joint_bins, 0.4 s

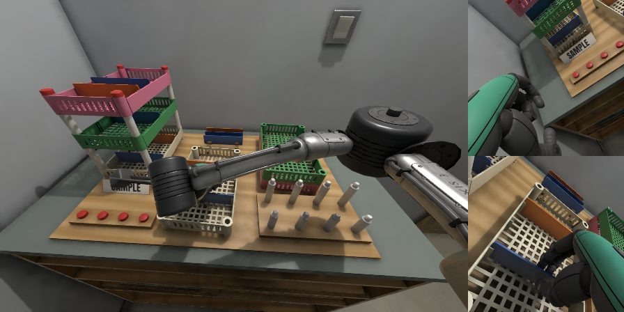R joints 98 15 -94 119 50 -104 113, 409 45 945, 8 -1 -100, 97 -22 8, 9, tips 15 35 124, 23 59 125, 6 59 125, -10 42 57, -22 41 51. L joints 120 134 -67 132 111 -92 -6, 227 445 1111, 0 0 -100, -99 15 0, 19, tips 17 -23 107, 17 -71 107, 7 -44 74, -10 -40 66, -21 -39 60. Torso joints 235. Base. Camera 148 -9 1296, 76 -9 -64, -10 -99 1

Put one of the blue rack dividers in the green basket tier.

139 128 129 128 139 130 128 32 128 127 128 128 128 128 128 128 128 128 127 133 128 127 134 128 128 128 128 128 128 128 50 128 128 128 128 128 128 128 128 128 128 128 128 128 128 128 128 128 128 128
